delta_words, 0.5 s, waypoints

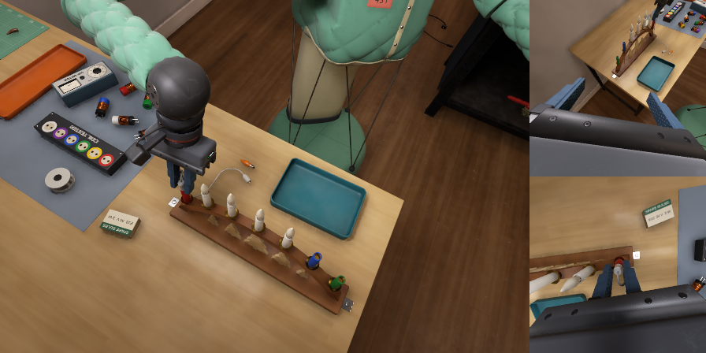R -124 536 283, -11 97 -23, -91 0 41, 20. L 438 345 187, -75 63 -21, -3 28 96, 110. Camera 680, 6 87 49, 100 -7 0

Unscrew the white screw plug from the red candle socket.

R right 0 cw 46 close 1 L right 0 tipaway 0
